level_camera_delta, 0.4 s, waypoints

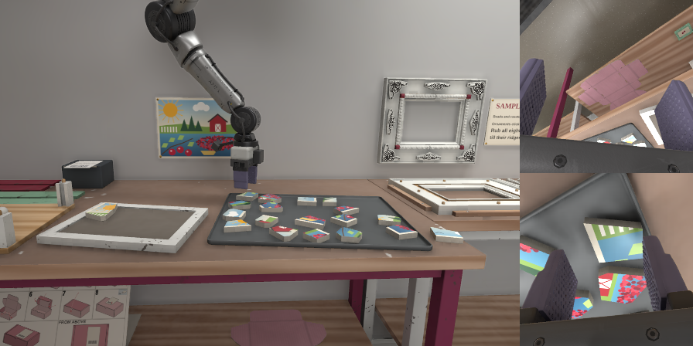R -37 236 959, 0 100 0, 34 0 94, 58. L -257 16 270, 0 100 0, -70 0 71, 94. Base. Camera 292, 0 21 98, 100 -1 0

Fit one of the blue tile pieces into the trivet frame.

R510517506501492500500 L500500500 B500500500
